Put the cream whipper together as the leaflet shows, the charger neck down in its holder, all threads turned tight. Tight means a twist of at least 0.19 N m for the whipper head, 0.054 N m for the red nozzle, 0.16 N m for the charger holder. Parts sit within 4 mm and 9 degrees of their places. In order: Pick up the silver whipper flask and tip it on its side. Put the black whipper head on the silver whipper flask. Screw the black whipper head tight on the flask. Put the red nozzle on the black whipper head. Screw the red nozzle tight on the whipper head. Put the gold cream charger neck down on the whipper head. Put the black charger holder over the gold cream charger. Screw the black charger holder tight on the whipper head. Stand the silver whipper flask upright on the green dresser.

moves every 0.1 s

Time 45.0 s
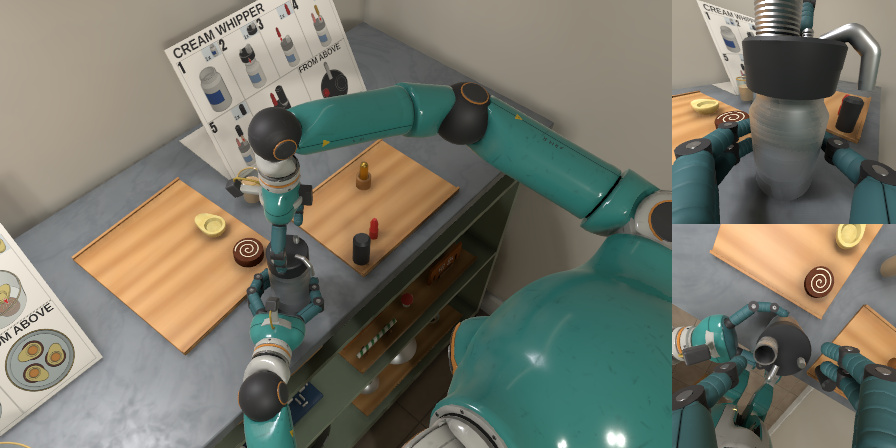C551 R483695398500600500512500599081t500450645i512548646m488548647e551651425 L480724396510520598600500490065t500544645i512462647m488462647e494744275

R499500499500440500500
R499500500501441500500
R500500500501442500500
R500500500500442500500
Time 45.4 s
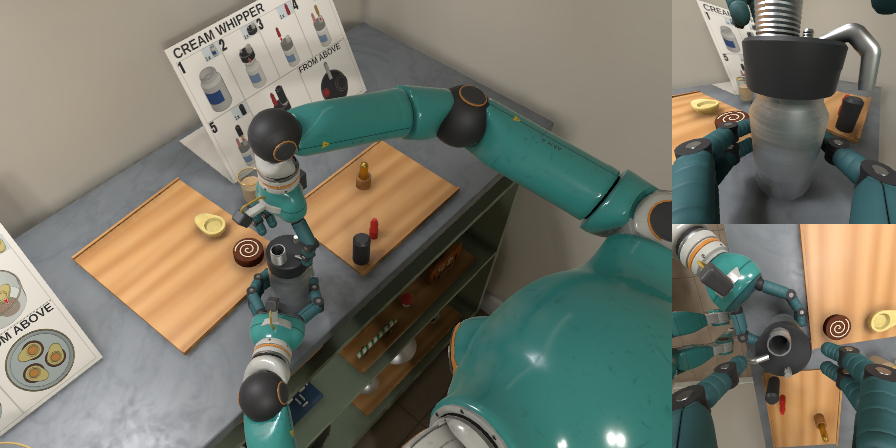C551 R482695398500600500430500572081t500450645i512548646m488548647e550652424 L480724396510520598600500490065t500544645i512462647m488462647e494744275

R500500500500445500500
R500501500500450500500
R500506500500461500500
R500514500501472500500
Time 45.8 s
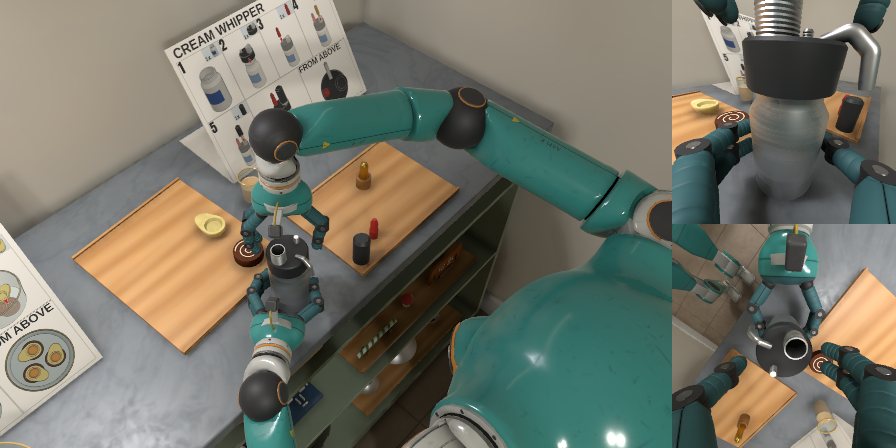C551 R482696398500600500400500497081t500450645i512548646m488548647e550654425 L480724396510520598600500490065t500544645i512462647m488462647e494744275

R499520500501482500500
R499522500500491500500t500502500i500498500m500498500
R500516500500496499500t500510500i500490500m500490500
R500506500500499500500t500512500i500488500m500488500
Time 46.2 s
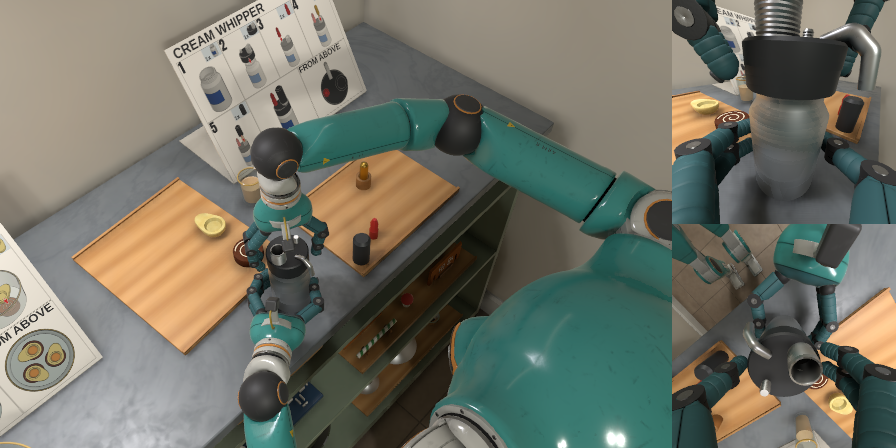C551 R482704398500600500402500478076t500453645i512545646m488546647e550658426 L480724396510520598600500490065t500544645i512462647m488462647e494744275

Rt500510500i500495500m500490500
Rt500498500i500500501m500499500
Rt500507499i500494499m500495499
Rt500518497i500485498m500487498
R500500500500501500500t500528494i500478496m500479497
R500500500500509500500m500480497
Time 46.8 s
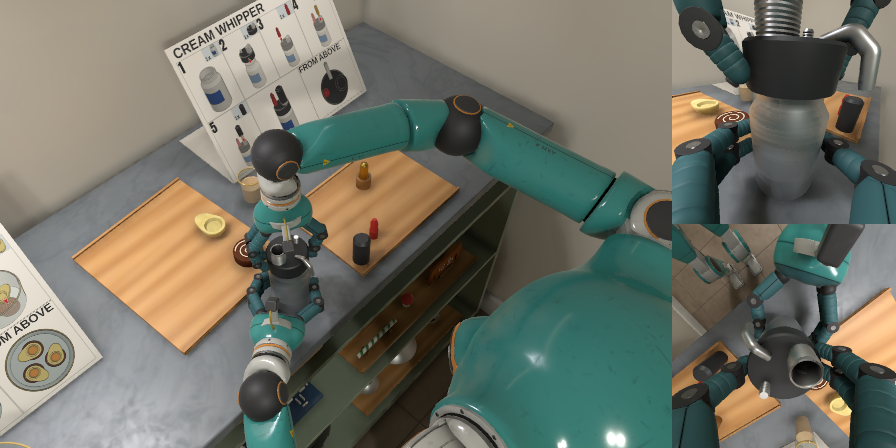C551 R482705398500600500402500479064t500459645i512540646m488539646e550659426 L480724396510520598600500490065t500544645i512462647m488462647e494744275

R500500500500522500500t500529493i500477496m500478496
R500500500500536500500
R500500500500547500500
R500500500499554500500
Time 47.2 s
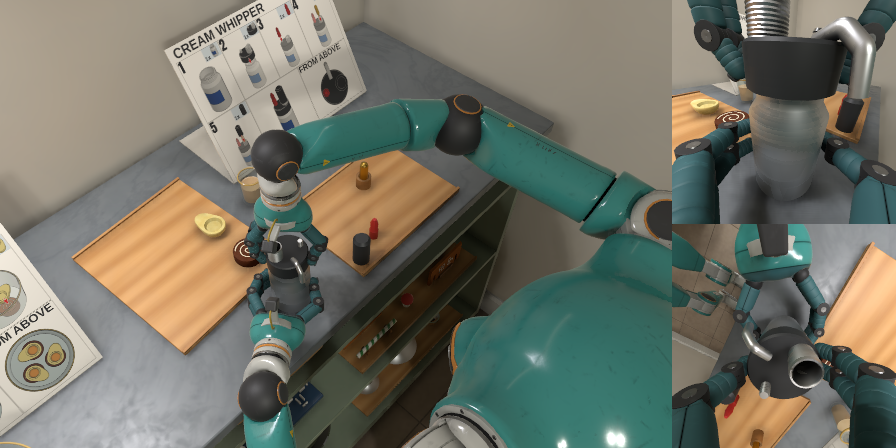C551 R482705398500600500404500528064t500459645i512540646m488539646e550658426 L480724396510520598600500490065t500544645i512462647m488462647e494744274

R500500501499555500500
R500500501500555500500
R500500500500556500500
R500500500500556500500
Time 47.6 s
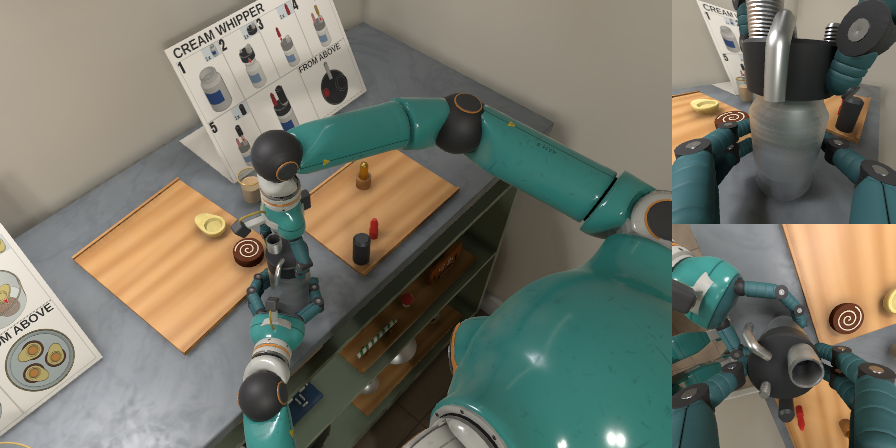C551 R482705398500600500456500590064t500459645i512540646m488539646e550657426 L480724396510520598600500490065t500544645i512462647m488462647e494744275

R500500501500556500500
R500500501499555501500
R500500501499555501500
R500500501500555500500
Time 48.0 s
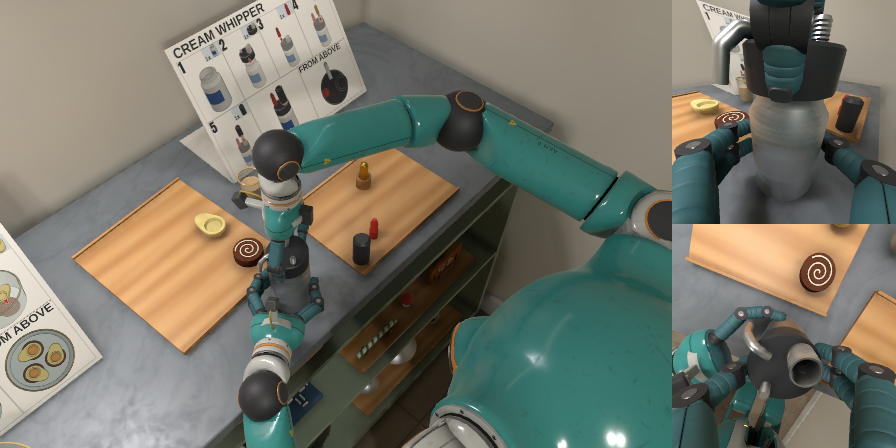C551 R483705398500600500536500593064t500459645i512540646m488539646e551657427 L480724396510520598600500490065t500544645i512462647m488462647e494744275

R500500500500556500500
R500500500499555500500
R501500500499555500500
R500500500500556500500
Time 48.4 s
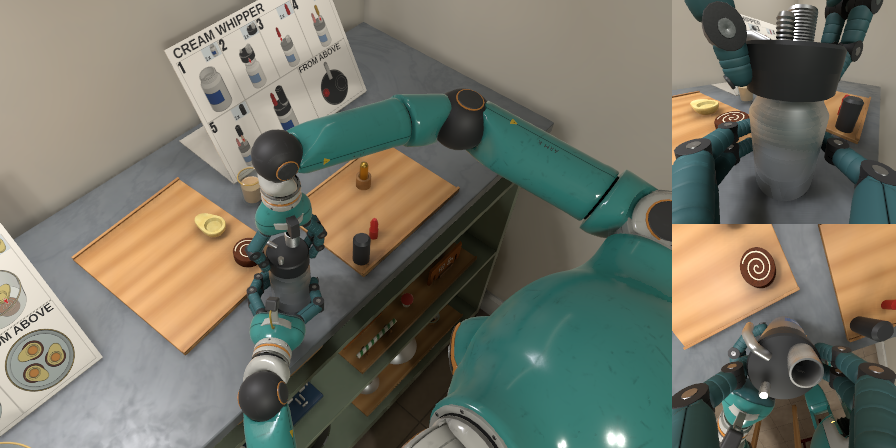C551 R483705398500600500593500536064t500459645i512539646m488539646e551655426 L480724396510520598599500490065t500544645i512462647m488462647e494744275

R500500500500555500500
R500500500500556501500
R500500500500555501500
R500500500500555500500
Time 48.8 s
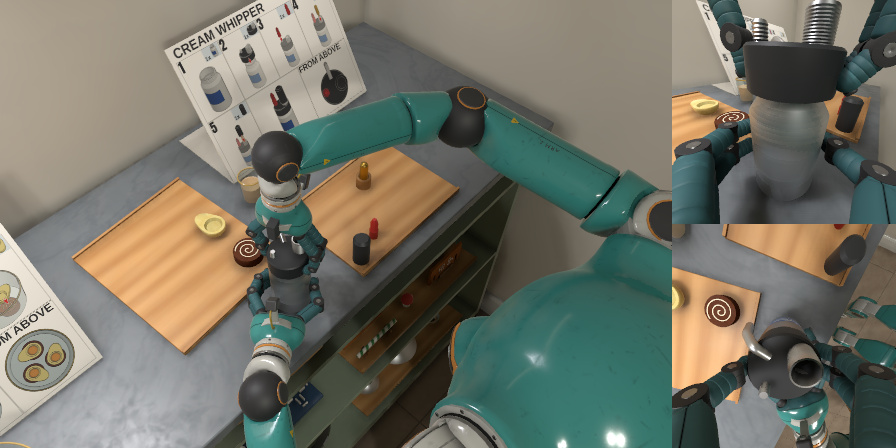C551 R483705398500600500589500455064t500459645i512540646m488539646e551654426 L480724396510520598599500490065t500544645i512462647m488462647e494744274

R500500500499555500500 L499501500
R500500500500556501500
R501500500500556501500
R501500500500555500500
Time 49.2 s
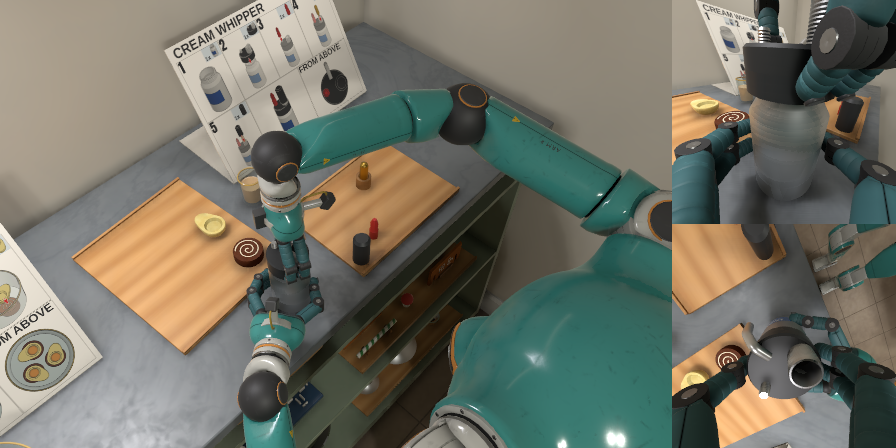C551 R482705398500600500527500404064t500459645i512540646m488539646e551652426 L480724396510520598599500490065t500544645i512462647m488462646e494744274

R500500501500555500500
R500500500500556500500
R500500500500555500500
R500500500500547500500
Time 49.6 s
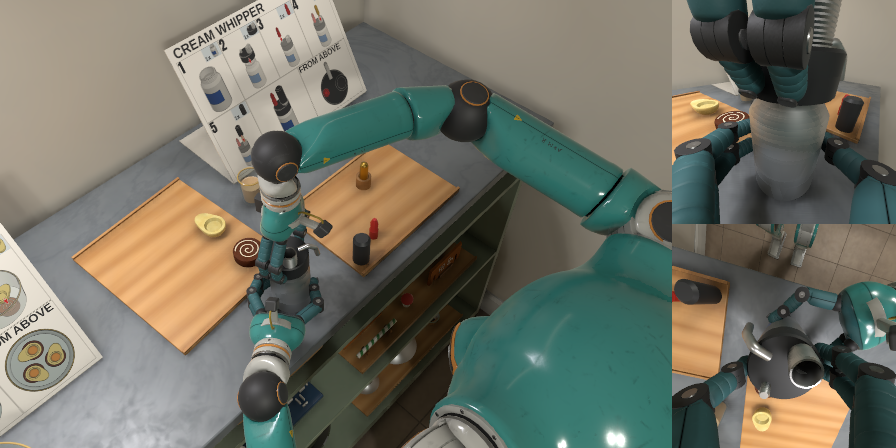C551 R482705398500600500447500415064t500459645i512540646m488539646e552650425 L480724396510520598599500490065t500544645i512462647m488462646e494744274

R500500500500537500500t500526495i500479497m500480497
R500500500500523500500t500512499i500491499m500491499
R500500500500510500500t500499500i500501500m500501500
Rt500498500i500502500m500502500
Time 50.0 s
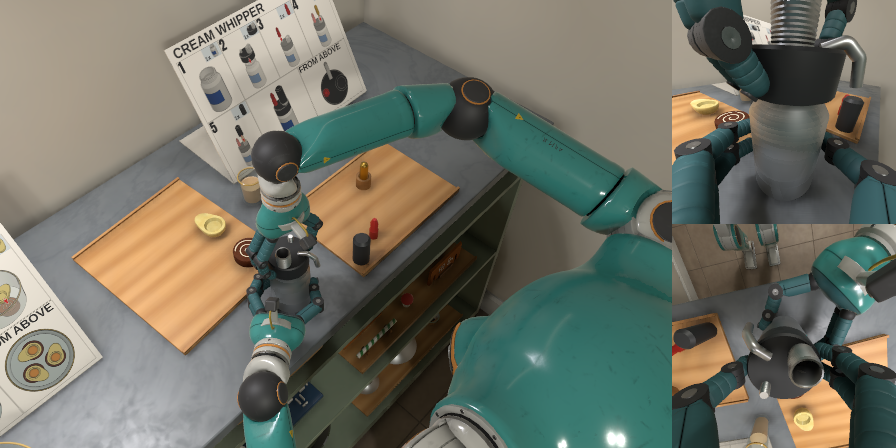C551 R482705398500600500420500440066t500458645i512541646m488540646e552649425 L480724396510520598599500490065t500544645i512462647m488462646e494744274

Rt500497500i500503500m500503500
Rt500497500i500503500m500503500
Rt500493500i500507500m500508500
Rt500495500i500506500m500506500
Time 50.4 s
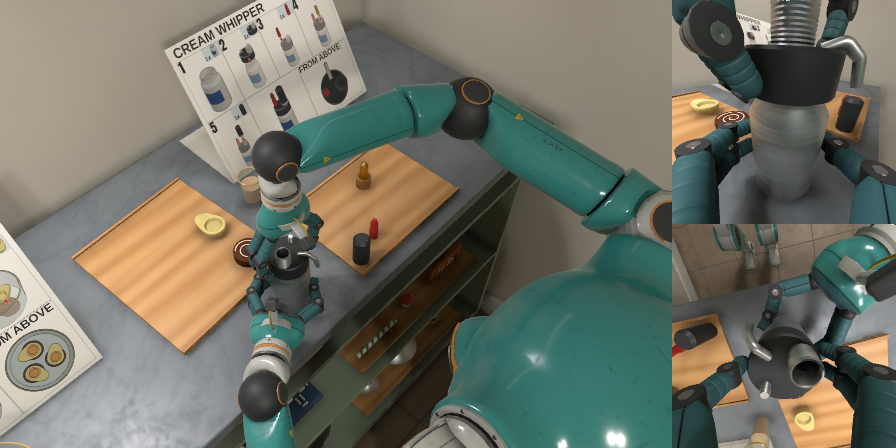C551 R482705398500600500420500440077t500452645i512546647m488546647e552649425 L480724396510520598599500490065t500544645i512462647m488462646e494744274

Ri500504500
R500498500
R500490500500498500500
R500483500500495500500
